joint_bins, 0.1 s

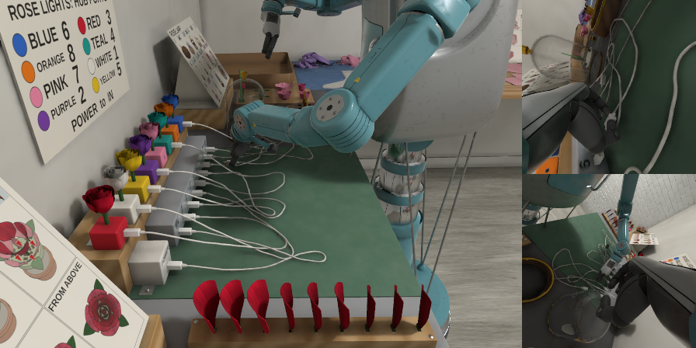R joints 53 69 -44 125 96 -66 -47, 398 -220 257, 24 0 -97, 0 100 0, 8, tips 18 31 107, 18 63 108, 6 43 74. L joints 47 24 -69 82 57 -37 -55, 503 28 13, 46 -2 -89, 5 100 0, 1, tips 18 -34 107, 19 -57 109, 6 -44 69. Torso joints 328. Base. Camera 383 1013 512, 3 -88 -48, -100 -2 -3

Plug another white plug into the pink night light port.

128 128 128 128 128 128 128 21 128 128 128 128 128 128 128 128 128 125 142 131 151 123 121 139 0 128 128 128 128 128 128 128 128 127 128 128 128 128
